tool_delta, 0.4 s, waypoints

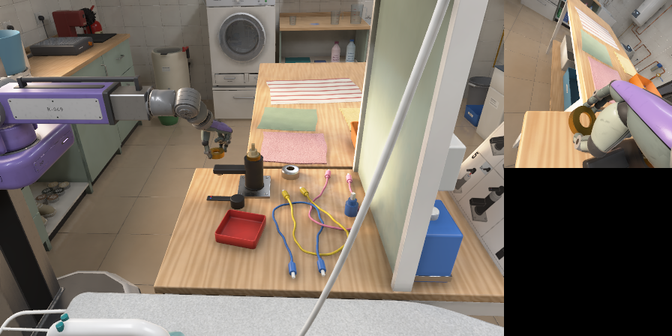R -130 579 1092, 0 100 -1, 62 1 78, 45, tips 15 17 122, 24 77 123, 6 76 123, -8 29 64, -17 31 57. Base. Camera 670, -1 51 86, 100 3 0

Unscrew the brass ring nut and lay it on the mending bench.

R501500565500499500485t501514497i499493500m500491498r500500499l500500501 B500500500
